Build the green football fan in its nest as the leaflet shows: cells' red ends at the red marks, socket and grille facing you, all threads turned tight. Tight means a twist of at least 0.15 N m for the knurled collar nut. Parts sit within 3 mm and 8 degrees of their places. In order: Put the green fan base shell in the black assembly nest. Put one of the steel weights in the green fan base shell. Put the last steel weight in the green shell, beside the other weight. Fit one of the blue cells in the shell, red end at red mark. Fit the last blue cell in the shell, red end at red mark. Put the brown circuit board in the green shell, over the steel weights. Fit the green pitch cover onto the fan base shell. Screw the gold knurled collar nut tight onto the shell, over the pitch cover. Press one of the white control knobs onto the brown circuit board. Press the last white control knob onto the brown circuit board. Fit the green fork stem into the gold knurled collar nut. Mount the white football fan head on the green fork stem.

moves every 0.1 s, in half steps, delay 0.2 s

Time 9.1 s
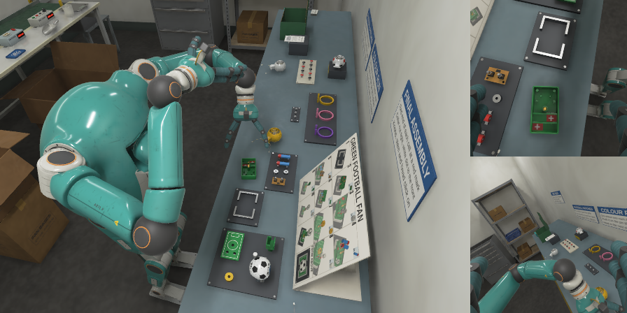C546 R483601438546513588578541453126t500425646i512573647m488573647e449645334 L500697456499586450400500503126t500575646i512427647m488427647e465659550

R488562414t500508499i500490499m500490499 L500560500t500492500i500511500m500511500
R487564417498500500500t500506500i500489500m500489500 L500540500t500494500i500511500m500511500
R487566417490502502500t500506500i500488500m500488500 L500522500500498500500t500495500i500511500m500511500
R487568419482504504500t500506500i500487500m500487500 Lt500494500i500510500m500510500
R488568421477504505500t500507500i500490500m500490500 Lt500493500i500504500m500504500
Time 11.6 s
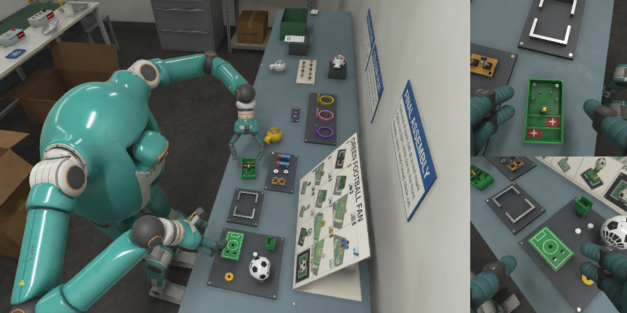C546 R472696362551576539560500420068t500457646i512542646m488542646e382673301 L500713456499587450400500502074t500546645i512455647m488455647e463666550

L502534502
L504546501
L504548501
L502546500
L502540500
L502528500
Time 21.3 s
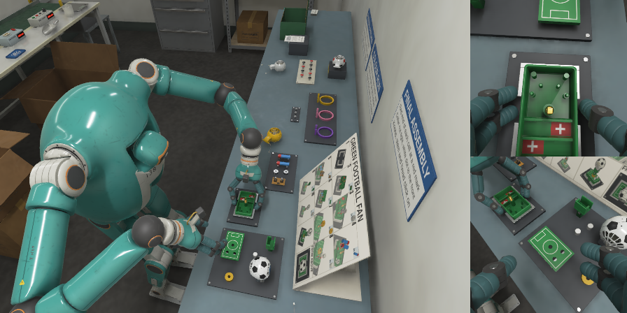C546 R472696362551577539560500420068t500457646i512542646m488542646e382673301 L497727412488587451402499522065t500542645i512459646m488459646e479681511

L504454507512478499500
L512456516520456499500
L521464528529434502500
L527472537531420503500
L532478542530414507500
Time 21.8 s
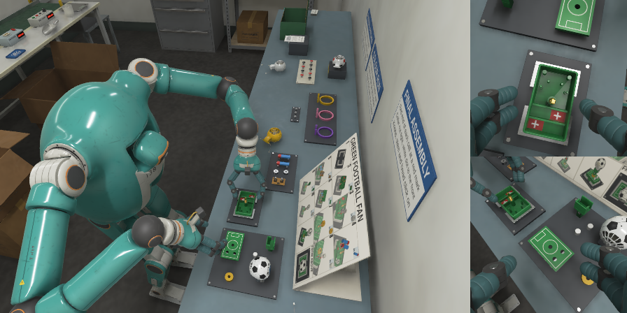C546 R472696362551576539560500420068t500457646i512542646m488542646e382673301 L499716415499591460400498498065t500542645i512459646m488459646e482674510

L537486545523410511500
L540492548517410512500
L540496550513410511500
L543498552509410510500e500502500
L543502552506408509500
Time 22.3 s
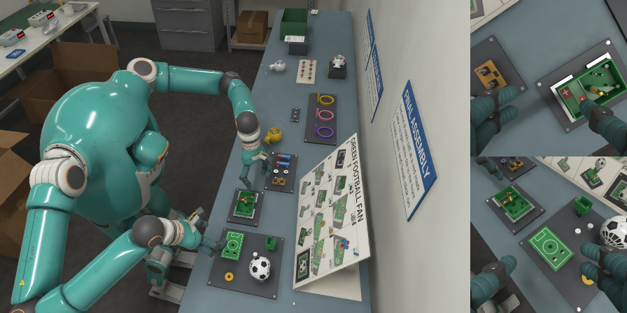C546 R472696362551577539560500420068t500457646i512542646m488542646e382673301 L509712428512599488433499425065t500542645i512459646m488459646e485666507

L541508552504410507500
L543512554502408508500
L543518554500410508500
L540526550498414511500
L535534543496420511500
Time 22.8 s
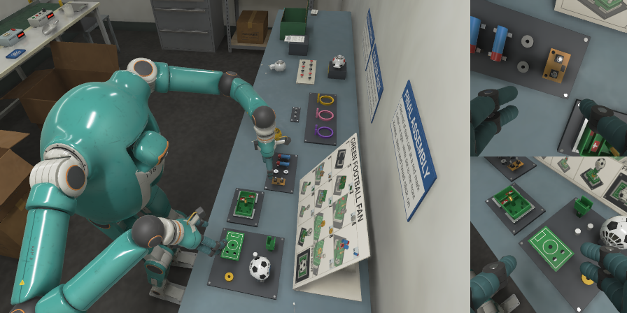C546 R472696362551576539560500420068t500457646i512542646m488542646e382673301 L520713443508600501513500401065t500542645i512459646m488459646e485667508

L526536531495442507500
L517536519497470503500
L506526509
L500512502
hold
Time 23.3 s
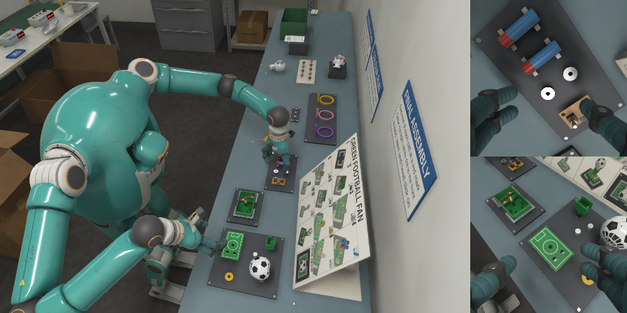C546 R472696362551577539560500420068t500457646i512542646m488542646e382673301 L527722452500600500561500421065t500542645i512459646m488459646e483671511

L500500500
Lt500499500i500501500m500501500
L500500500t500491500i500509500m500509500
L500504500t500488500i500512500m500512500
L500508500500498500500t500488500i500512500m500512500
L498512500t500488500i500512500m500512500
L498516498t500488500i500512500m500512500
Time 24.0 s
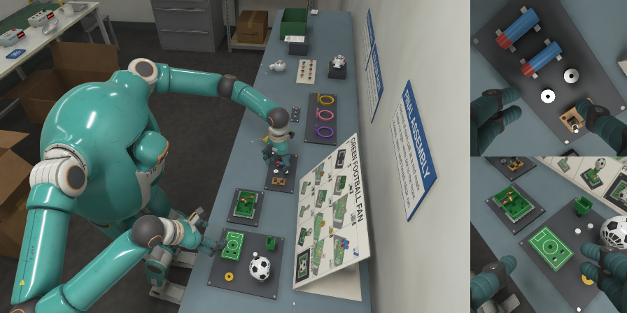C546 R472696362551577539560500420068t500457646i512542646m488542646e382673301 L527723452500600500561500420053t500535645i512465646m488465647e483672511

L500516498t500497500i500502500m500502500
L500514500t500492498i500506499m500506499
L500510500t500499500i500501500m500501500
L500508500t500492498i500506499m500506499
L500506500t500499501i500503501m500503501
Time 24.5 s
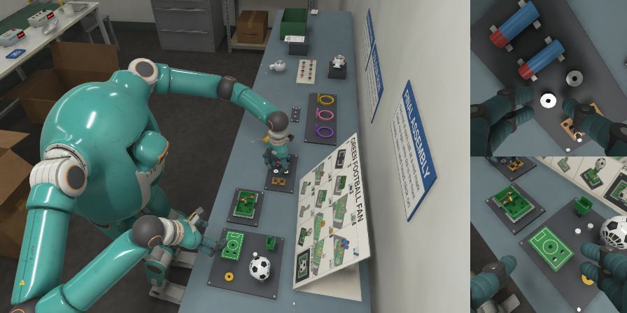C546 R472696362551577539560500420068t500457646i512542646m488542646e382673301 L527727452500600500561500421029t500523645i512477646m488477646e482673511

L500506500t500496499i500503499m500503499
L500508500t500491497i500508498m500508498
Lt500502501i500500501m500500501
L500504500i500498501m500498501
L500504500
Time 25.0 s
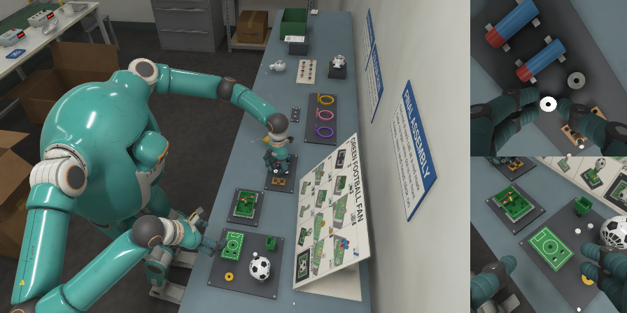C546 R472696362551577539560500420068t500457646i512542646m488542646e382673301 L527729452500600500561500421015t500516644i512483646m488483646e482674511

Li500496501m500496501
Lm500496501
L498506500500500502500m500496501
Lt500503500i500496501m500496501
Lm500496501
L498500502t500503501
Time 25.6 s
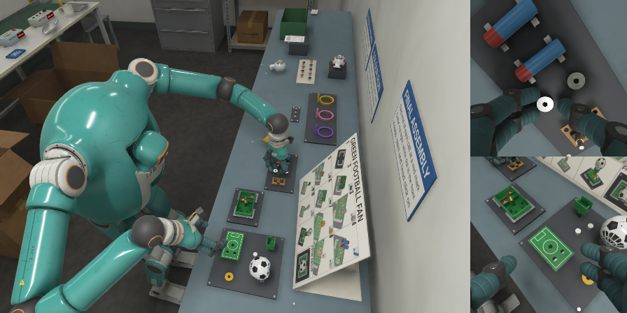C546 R472696362551577539560500420068t500457646i512542646m488542646e382673301 L527729452500600500561500421018t500518645i512483646m488483646e482674511

L500490502m500496501
L500486502i500499501m500498501
Lt500495498i500504499m500504499
Lt500498500i500502500m500502500
Lt500499500
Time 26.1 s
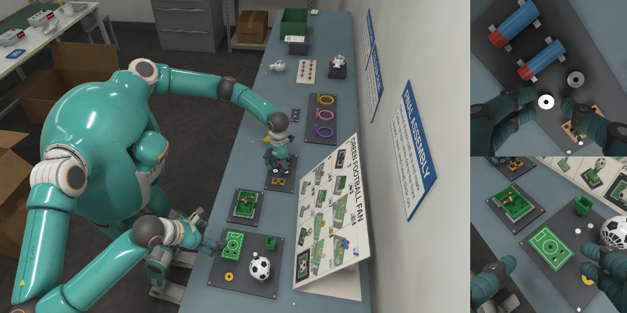C546 R472696362551577539560500420068t500457646i512542646m488542646e382673301 L527727452500600500561500421024t500521646i512480647m488479647e482674511

Li500501500
Lt500495500i500505500m500505500
hold
Lt500495500i500505500m500505500
Lt500495500i500505500m500505500
Lt500495500i500505500m500505500
Lt500495500i500505500m500505500
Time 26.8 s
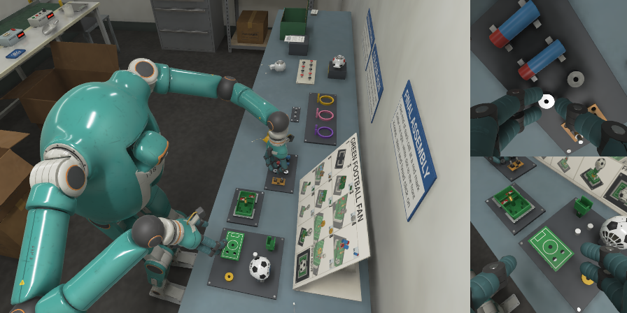C546 R472696362551577539560500420068t500457646i512542646m488542646e382673301 L527727452500600500561500421011t500515645i512486647m488486647e482673511

Lt500495500i500506500m500506500
Lt500495500i500506500m500506500
L500488500t500499499i500501499m500501499
L500470500t500497498i500503498m500502498e502494500
L499444494t500495497i500503497m500503497
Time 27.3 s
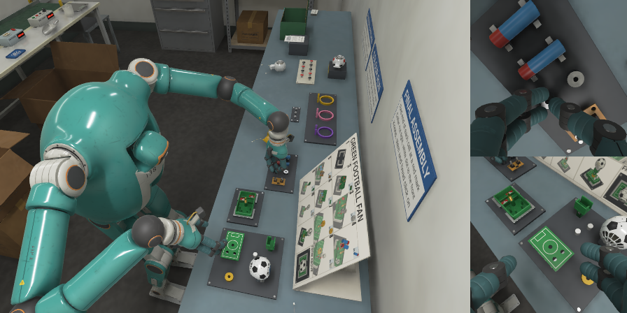C546 R472696362551576539560500420068t500457646i512542646m488542646e382673301 L527727452500600500561500421000t500508646i512493647m488492647e482673511

L491418488t500496498
L484404475t500497499i500502499m500502499e519436494
L475410461e522416489
L465422446500498500500e519418477
L456436434500496500500e514440464
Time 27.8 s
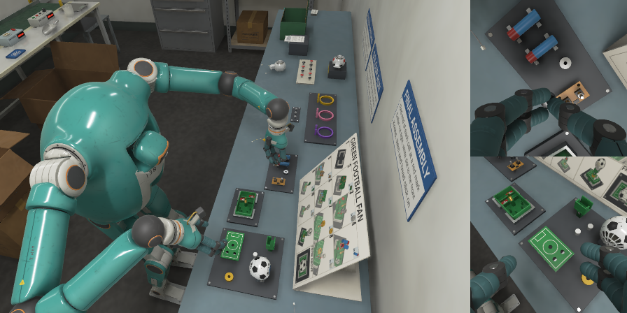C546 R472696362551576539560500420068t500457646i512542646m488542646e382673301 L525710449500600500561500421000t500507645i512494646m488493646e485665510

L448454424498488499500e512454456
L444474416495478497500e509472451
L443494415494470493500
L443512413494466491500
L444538418494462491500
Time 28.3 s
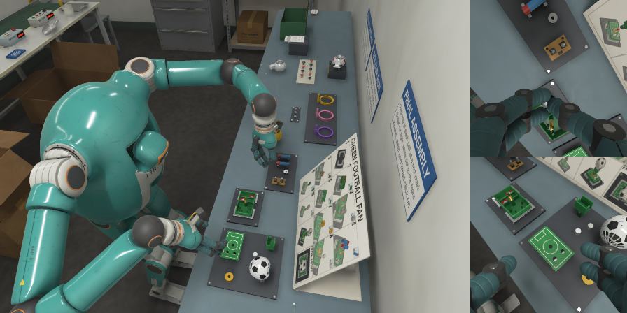C546 R472697362551577539560500420068t500457646i512542646m488542646e382673301 L513695430502600499568498427000t500507645i512494646m488493646e489650500

L453558429494462491500
L460574442494466491500
L472584457496472493500
L482580473497480495500
L491560488497490497500
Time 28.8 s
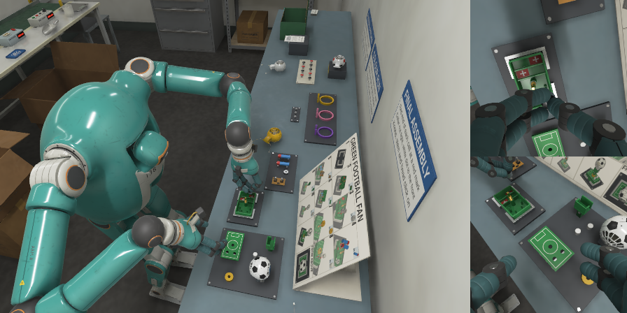C546 R472696362551577539560500420068t500457646i512542646m488542646e382673301 L500706409512599497588488453000t500507645i512494646m488493646e488656485

L497536497
L500522500
L500514500500500500500
hold
hold
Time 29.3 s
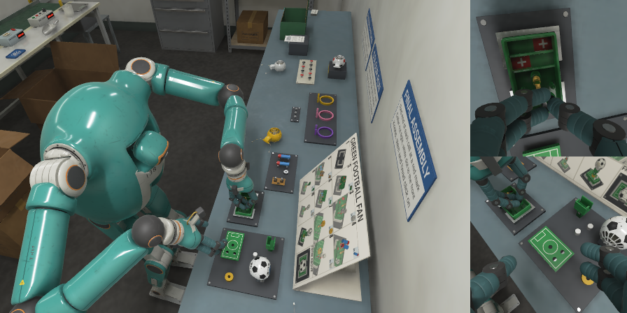C546 R472696362551577539560500420068t500457646i512542646m488542646e382673301 L497721406515599497591485462000t500507645i512494646m488493646e486665482

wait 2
L500500500500498500500
L500502500
L500504498
L500506500
L500508500
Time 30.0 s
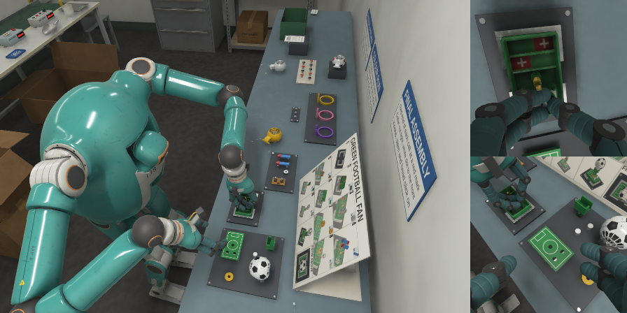C546 R472696362551577539560500420068t500457646i512542646m488542646e382673301 L497722406515599497592485463000t500507645i512494646m488493646e486665482

L500506500
hold
hold
hold
L500496500
L500494500
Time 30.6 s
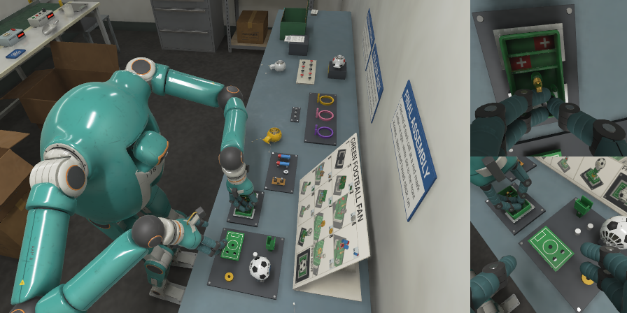C546 R472696362551577539560500420068t500457646i512542646m488542646e382673301 L497723406515599497592485463000t500507645i512494646m488493646e486666482

hold
L500500502
L500502502
L500506500
L500506500
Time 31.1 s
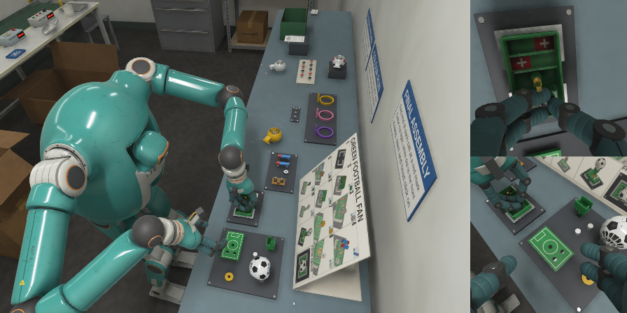C546 R472696362551577539560500420068t500457646i512542646m488542646e382673301 L497722406515599497592485463000t500507645i512494646m488493646e486665482

L500504500
L500502500
hold
hold
hold
L500498500
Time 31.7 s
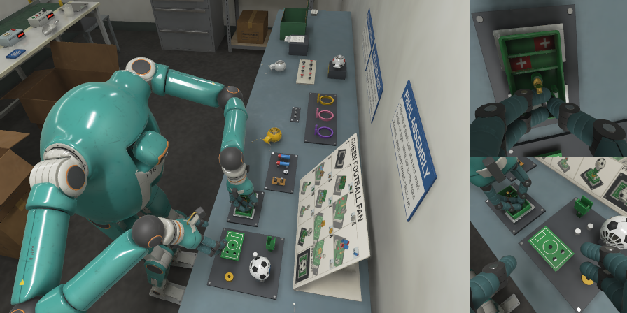C546 R472696362551577539560500420068t500457646i512542646m488542646e382673301 L497723406515599497592485463000t500507645i512494646m488493646e486666482

L500494500
L500494500
hold
L500502500
L500504500
L500504500
hold
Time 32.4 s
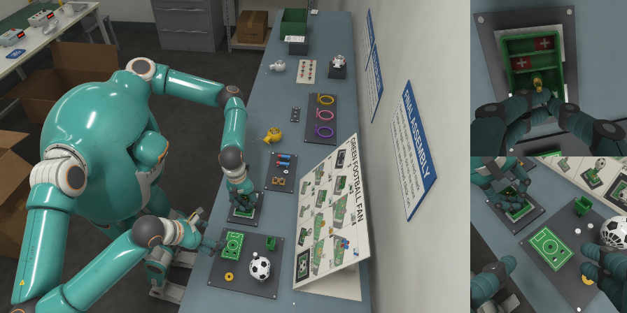C546 R472696362551577539560500420068t500457646i512542646m488542646e382673301 L497723406515599497592485463000t500507645i512494646m488493646e486665482

L500502500
hold
hold
hold
Lt500498499i500501500
Lt500501499i500498500m500499500
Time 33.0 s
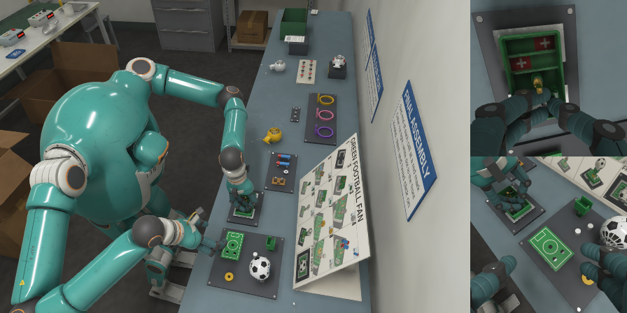C546 R472696362551577539560500420068t500457646i512542646m488542646e382673301 L497723406515599497592485463000t500507645i512494646m488493646e485666482

Lt500504500i500496500m500496500
Lt500505501i500495501m500496501
Li500496501
hold
L500490500t500501500
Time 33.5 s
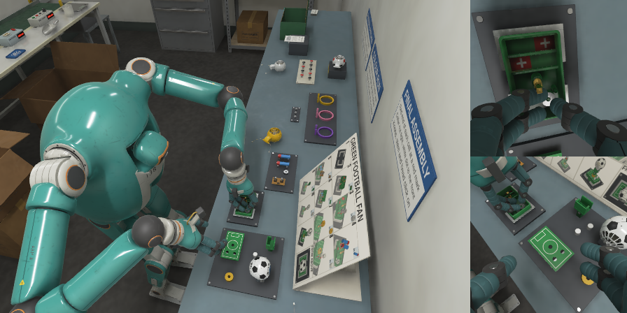C546 R472696362551577539560500420068t500457646i512542646m488542646e382673301 L497723406515599497592485463004t500511645i512490646m488490646e485666482

L500472500
L505452505500514500500
L511434514501536504500
L522432526504556507500
L533438537506574509500
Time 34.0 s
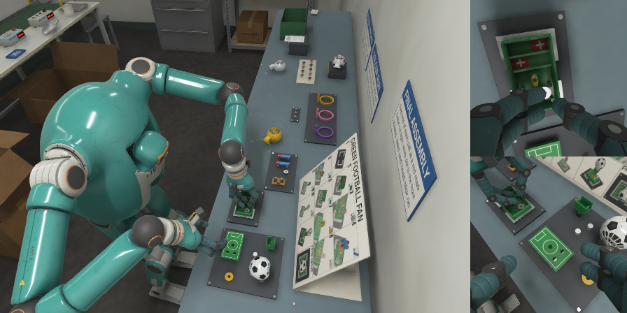C546 R472696362551576539560500420068t500457646i512542646m488542646e382673301 L498716406515599496589485456006t500512645i512489647m488489647e486663483

L541452544508582506500
L542464548507586505500
L544474549507588505500
L546482549505586503500
L549490550504586501500
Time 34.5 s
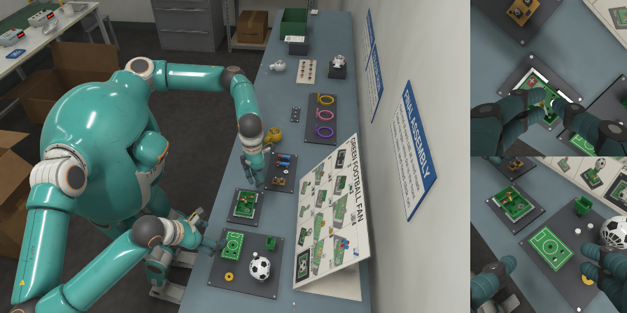C546 R472696362551576539560500420068t500457646i512542646m488542646e382673301 L507702418504600494538493408006t500512645i512489647m488489647e489652492

L549496554504588499500
L547502555504588499500
L547510555504588499500
L547516553503588497500
L549522552503588497500
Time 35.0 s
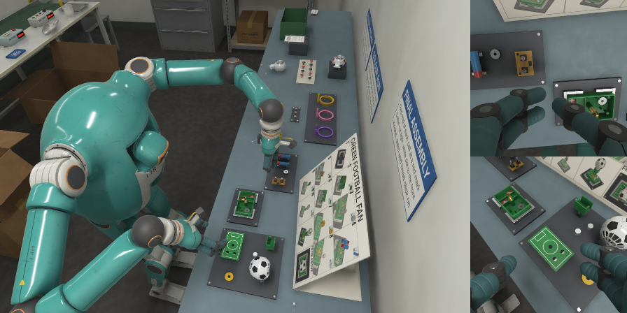C546 R472696362551576539560500420068t500457646i512542646m488542646e382673301 L520700432500600496460497408006t500512645i512489647m488489647e489648500

L549532552503588497500
L547544551503586497500
L539556544503576495500
L530564534501558496500
L519560520502536498500
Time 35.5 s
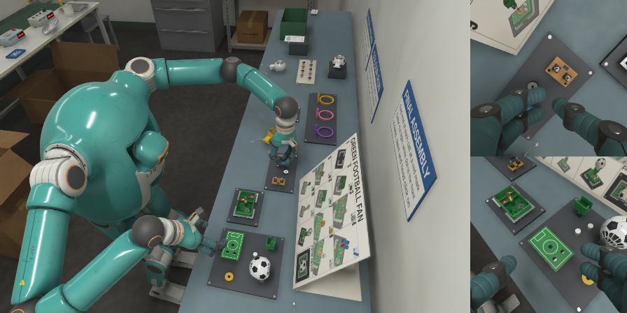C546 R472696362551577539560500420068t500457646i512542646m488542646e382673301 L533709446500600499406500465006t500512645i512489647m488489647e488650506

L509550510
L503532503500504500500
hold
hold
L500502500t500501500i500499500m500499500
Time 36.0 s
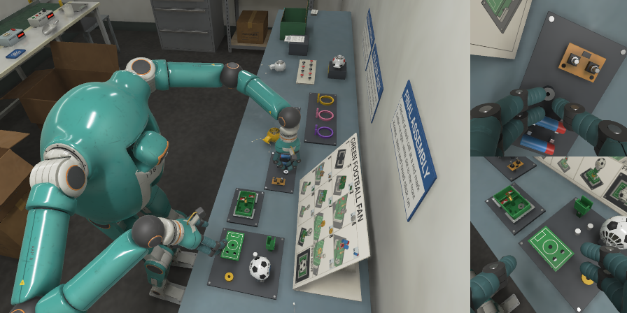C546 R472696362551577539560500420068t500457646i512542646m488542646e382673301 L536722450501600500401501487006t500512645i512489647m488489647e487657507

L500508500t500507500i500493500m500492500
L500516500
L502518500500498502500i500494500m500494500
L502518500
L500514500
L500510502
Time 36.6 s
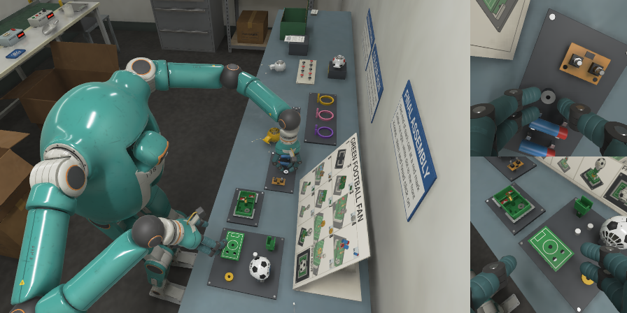C546 R472696362551577539560500420068t500457646i512542646m488542646e382673301 L536725450500600500401500486019t500519645i512483647m488482647e487658506

L500506500
L500502500
hold
hold
Lt500495500i500505500m500505500
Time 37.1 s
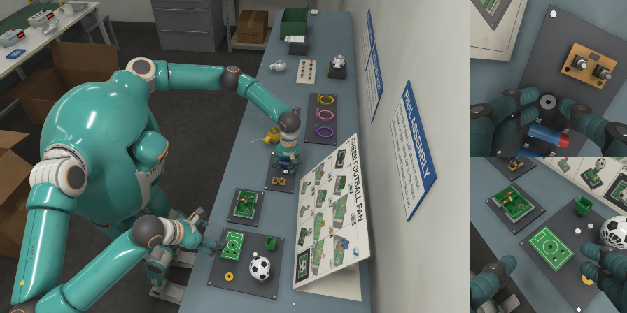C546 R472696362551577539560500420068t500457646i512542646m488542646e382673301 L536727450500600500401500486020t500519645i512482647m488482647e487659505

hold
Lt500495500i500505500m500505500
Lt500495500i500506500m500505500
Lt500495500i500506500m500505500
Lt500495500i500506500m500505500
Lt500495500i500506500m500506500
Lt500495500i500505500m500506500
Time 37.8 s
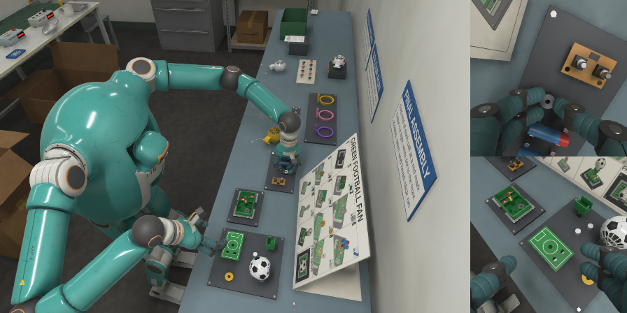C546 R472696362551577539560500420068t500457646i512542646m488542646e382673301 L536727450500600500401500486006t500512646i512489647m488488647e487659505

Lt500498499i500503499m500502499
L500502500t500496498i500504498m500504498
Lt500496497i500504497m500504497
hold
L500490500
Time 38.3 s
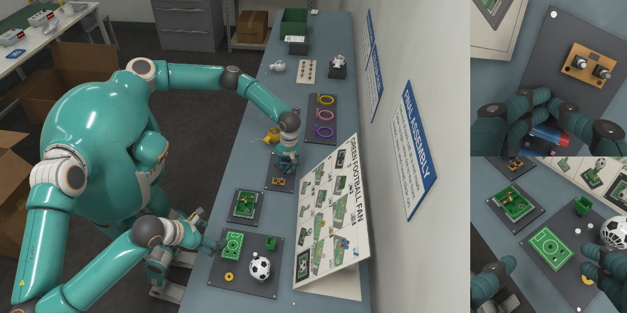C546 R472696362551577539560500420068t500457646i512542646m488542646e382673301 L537727450500600500401500486000t500507645i512494647m488493647e487659505

L500470500
L497440495
L487416487
L473406473
L462408461
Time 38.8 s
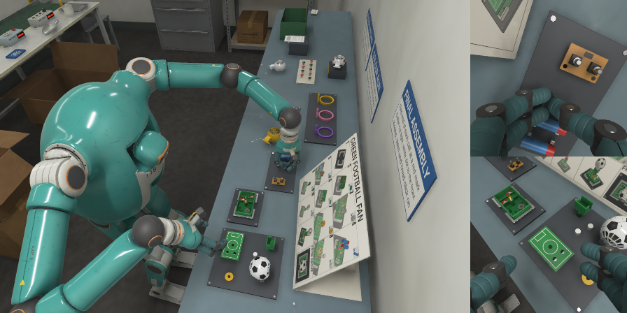C546 R472696362551577539560500420068t500457646i512542646m488542646e382673301 L536720450500600500401500486000t500508645i512494646m488494646e488656506

L449422448
L439438438500502502500
L430454428501504504500
L429472424499506506500
L427494422500508510500
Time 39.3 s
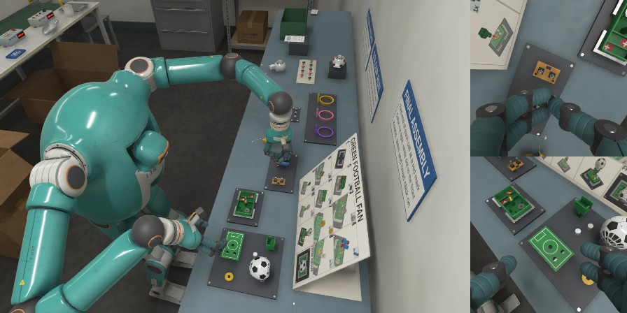C546 R472696362551577539560500420068t500457646i512542646m488542646e382673301 L525698438500600500401500487000t500508645i512494646m488494646e489645503

L426512421500512510500
L429532424500512510500
L435550431501512512500
L445568441501512512500
L456586453502510510500
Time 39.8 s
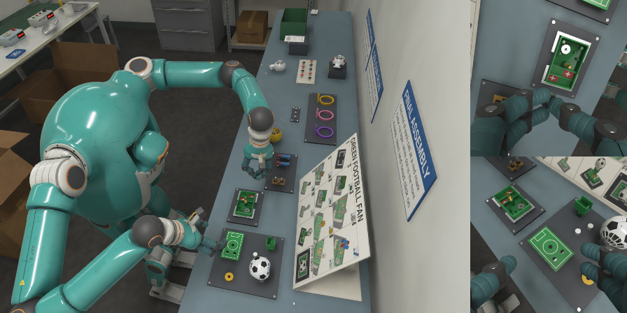C546 R472696362551577539560500420068t500457646i512542646m488542646e382673301 L505698417493600501400493495000t500508645i512494646m488494646e489646488

L472584469501508506500
L486568485
L495544495
L498528498
L500514498
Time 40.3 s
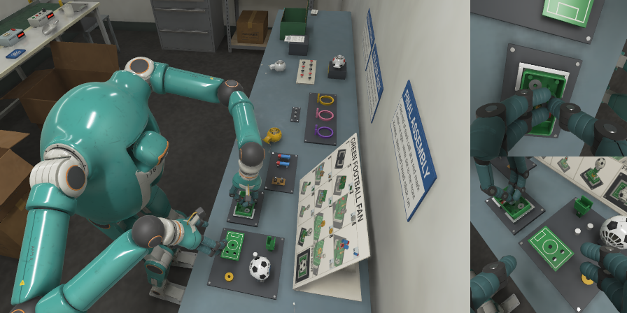C546 R472696362551577539560500420068t500457646i512542646m488542646e382673301 L495719406485599503401485503000t500508645i512494646m488494646e486658477

hold
hold
hold
L499500502500500502500
L497500503
L496502501
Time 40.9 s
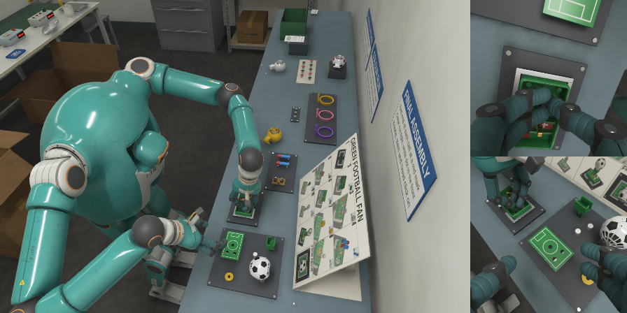C546 R472696362551577539560500420068t500457646i512542646m488542646e382673301 L495722406486599503401485503000t500508645i512494646m488494646e486659477

L498504500
L498508500
L500510500
L500508500
hold
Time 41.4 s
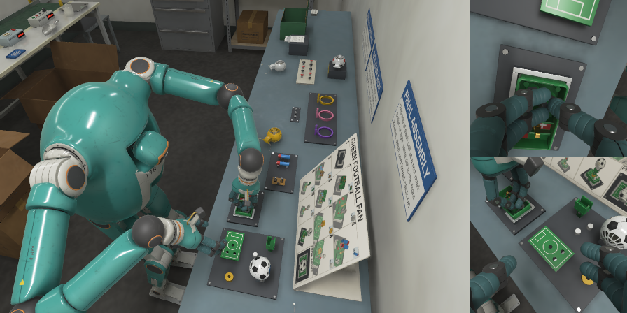C546 R472696362551577539560500420068t500457646i512542646m488542646e382673301 L494722406485599503401485503000t500508645i512494646m488494646e486660477

hold
hold
Lt500496498i500503499m500502499
Lt500499500i500500499m500499500
Lt500503500i500496500m500496500
Lt500505501i500495501m500495501
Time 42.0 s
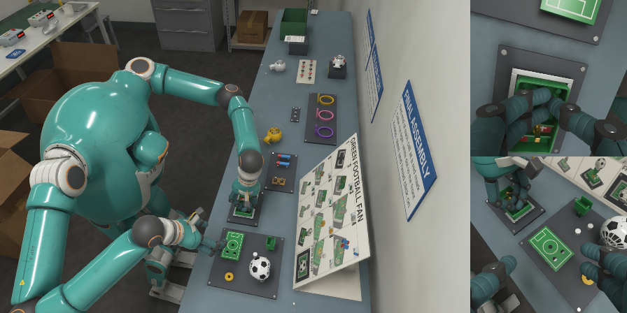C546 R472696362551577539560500420068t500457646i512542646m488542646e382673301 L494723406485599503401485503000t500508645i512494646m488494646e486661477

Lt500505501i500495501
hold
L500490500498502500500m500499500
L500472500e501494504
L503444505496504499500
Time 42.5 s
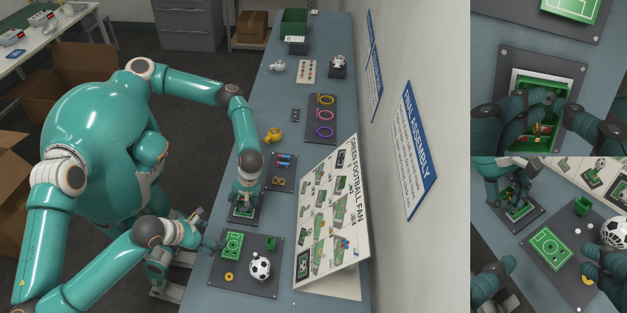C546 R472696362551577539560500420068t500457646i512542646m488542646e382673301 L494723406485599503401485503006t500512645i512489647m488489647e486661477

L509420512491508496500
L520406526484514491500
L532406542477520489500
L545422560473522490500
L553440572471524490500
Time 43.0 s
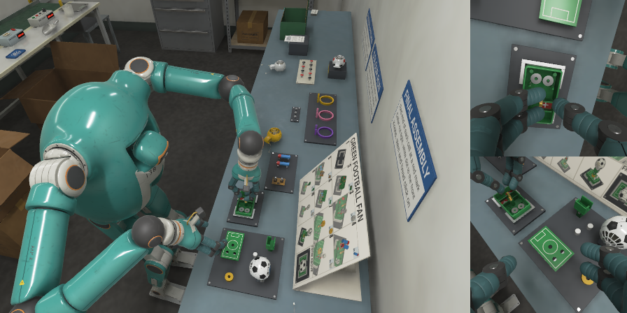C546 R472696362551576539560500420068t500457646i512542646m488542646e382673301 L496707409488599496401489511007t500512646i512489647m488489647e488653484

L562460580472522492500
L567476585474520494500
L569498587479518497500
L569518585487512497500
L565540577493506497500
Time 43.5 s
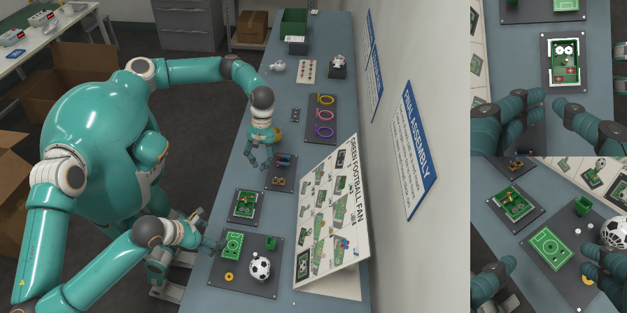C546 R472696362551576539560500420068t500457646i512542646m488542646e382673301 L511692428494596472405503532007t500513646i512489647m488489647e487650512

L559556569
L548576559500500500500
L535590543
L523590528
L511570512
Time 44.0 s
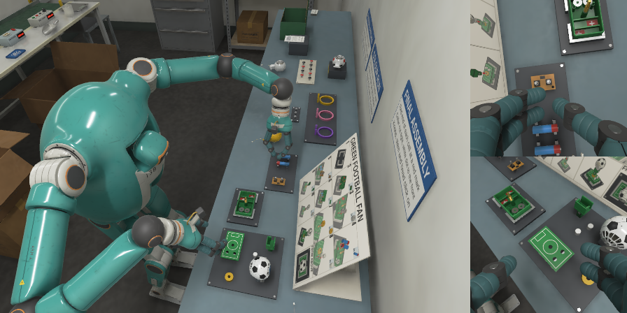C546 R472696362551576539560500420068t500457646i512542646m488542646e382673301 L528704448493594466407507537007t500512646i512489647m488489647e482657524

L503542503
L500518502
hold
hold
L501502504t500504500i500496500m500496500
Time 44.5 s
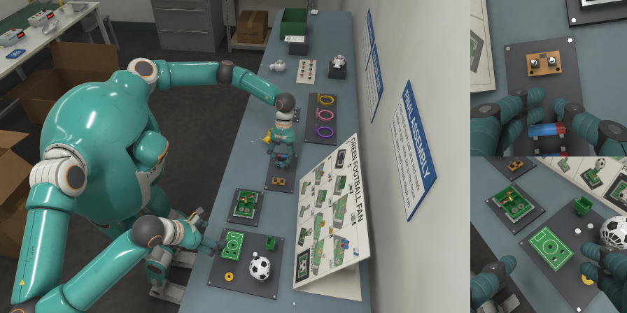C546 R472696362551577539560500420068t500457646i512542646m488542646e382673301 L531720452494594466407507537007t500513646i512489647m488489647e481664524

L504504509t500512500i500488500m500488500
L506506519t500520500i500480500m500480500
L510510524500502500500t500522500i500478500m500478500
L510516524
L509518521
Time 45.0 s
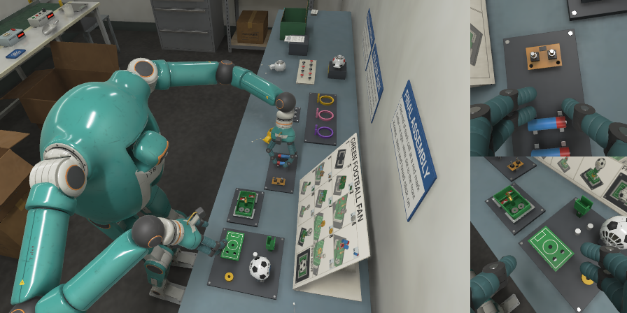C546 R472696362551577539560500420068t500457646i512542646m488542646e382673301 L532721455494594466407507537034t500526646i512476647m488476647e481664525

L506516515
L504514509
L503512505
L501510504
L500510502
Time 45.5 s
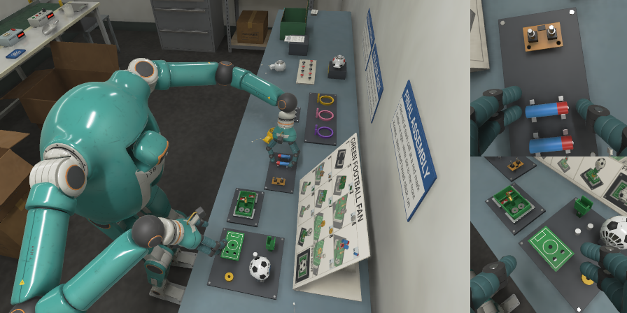C546 R472696362551577539560500420068t500457646i512542646m488542646e382673301 L533725460493594466408507538057t500538646i512464647m488463647e480665526

L500508502
L500504500
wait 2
Lt500495500i500505500m500505500
hold
Lt500495500i500505500m500505500
